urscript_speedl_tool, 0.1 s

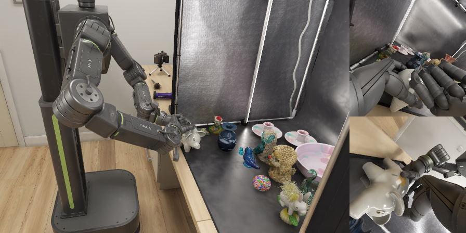R 80 472 842, 81 5 59, -59 14 80, 10, tips 14 23 91, 15 54 92, 6 36 57, -8 35 51, -18 34 46. L 77 517 848, 52 29 -80, -84 0 -55, 71, tips 12 5 105, 18 -78 105, 4 -78 106, -10 -72 102, -23 -73 92. Camera 1322, 2 47 88, 100 -5 0

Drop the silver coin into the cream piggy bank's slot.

speedl(in_tool([0.000, 0.000, 0.000, 0.00, 0.00, 0.00]), a=5) # right
rq_move(215) # right
set_thumb([0.000, -0.011, 0.001]) # right
set_index([-0.001, 0.010, 0.001]) # right
set_middle([0.000, 0.000, 0.000]) # right
set_ring([0.000, 0.000, 0.000]) # right
set_little([0.000, 0.000, 0.000]) # right
speedl(in_tool([0.000, 0.000, 0.000, 0.00, 0.00, 0.00]), a=5) # left
rq_move(80) # left
set_thumb([0.000, 0.000, 0.000]) # left
set_index([0.000, 0.000, 0.000]) # left
set_middle([0.000, 0.000, 0.000]) # left
set_ring([0.000, 0.000, 0.000]) # left
set_little([0.000, 0.000, 0.000]) # left
